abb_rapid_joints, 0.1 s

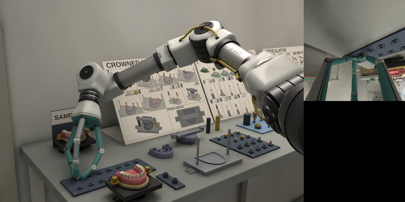R joints -18 109 -2 83 -22 70 10, 530 -414 21, 9 66 -74, -81 48 33, 5, tips 0 -9 199, 10 7 200, -5 3 199. Torso joints 214. Base. Camera 390 366 417, -6 -97 -25, -100 6 1
MoveAbsJ [-18.2,108.9,-1.7,82.6,-22.2,70.4,10.2], vmax, fine, tool0;
g_MoveTo 5.4;
Set_thumb [0.0,-9.0,198.9];
Set_index [10.2,7.1,200.0];
Set_middle [-5.0,3.0,198.7];
Set_torso [214.2];
Set_base [0.0,0.0,0.0];

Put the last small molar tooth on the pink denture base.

MoveAbsJ [-16.6,108.8,-2.2,82.9,-22.5,70.9,11.0], vmax, fine, tool0;
g_MoveTo 0.0;
Set_thumb [0.0,-6.7,198.2];
Set_index [5.8,3.8,198.2];
Set_middle [-3.3,1.8,197.9];
Set_base [0.1,-0.1,0.0];
